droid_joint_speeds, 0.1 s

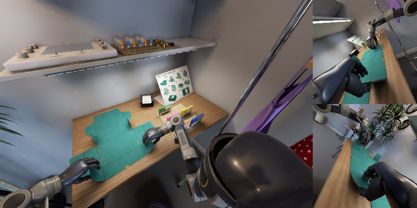R joints 50 14 -28 88 64 -97 -82, 427 -189 23, 11 32 -94, 30 89 34, 26, tips 15 26 124, 21 67 125, 4 67 125, -12 68 122, -28 70 109. L joints 2 8 18 99 59 -97 -75, 422 125 61, 15 -37 -92, -33 85 -40, 27, tips 15 -25 124, 21 -67 125, 4 -68 126, -12 -68 122, -28 -70 109. Torso joints 580. Base. Camera 106 -44 652, 66 -40 -64, -52 -86 0

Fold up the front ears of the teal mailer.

[0.00, 0.00, 0.00, 0.00, 0.00, 0.00, 0.00, 0.73, 0.000, 0.000, 0.000, 0.000, 0.000, 0.000, 0.000, 0.007, 0.013, 0.000, 0.000, 0.000, 0.000, 0.000, 0.000, -0.42, -0.12, -0.35, 0.08, -0.33, 0.59, 0.35, 0.73, 0.000, 0.000, 0.000, 0.000, 0.000, 0.000, 0.000, 0.000, 0.000, 0.000, 0.000, 0.000, 0.000, 0.000, 0.000, 0.000, 0.000, 0.000, 0.00]
